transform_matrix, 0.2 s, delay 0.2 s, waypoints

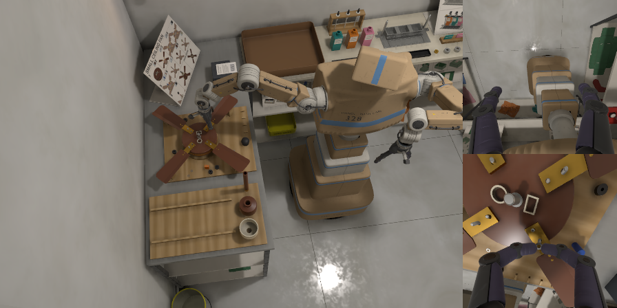R -70 -745 101, 1 0 -100, -96 -27 -1, 5, tips 0 -13 130, 0 9 131. L 282 92 152, 0 0 -100, 0 -100 0, 126, tips 0 75 146, 0 -74 147. Base. Camera 972 -636 1754, -46 -1 -89, 11 99 -7
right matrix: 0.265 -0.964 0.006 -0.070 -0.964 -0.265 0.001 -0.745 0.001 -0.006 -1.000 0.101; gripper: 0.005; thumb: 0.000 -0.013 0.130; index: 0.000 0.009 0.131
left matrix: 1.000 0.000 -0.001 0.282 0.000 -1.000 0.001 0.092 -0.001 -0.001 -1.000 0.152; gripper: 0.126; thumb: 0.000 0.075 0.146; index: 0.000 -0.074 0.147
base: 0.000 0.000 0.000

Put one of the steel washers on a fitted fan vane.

right matrix: 0.259 -0.966 0.004 -0.072 -0.966 -0.259 0.004 -0.745 -0.003 -0.005 -1.000 0.096; gripper: 0.000; thumb: 0.000 -0.009 0.128; index: 0.000 0.003 0.127
left matrix: 1.000 0.000 0.000 0.282 0.000 -1.000 0.000 0.091 0.000 0.000 -1.000 0.153
base: -0.001 0.000 0.000
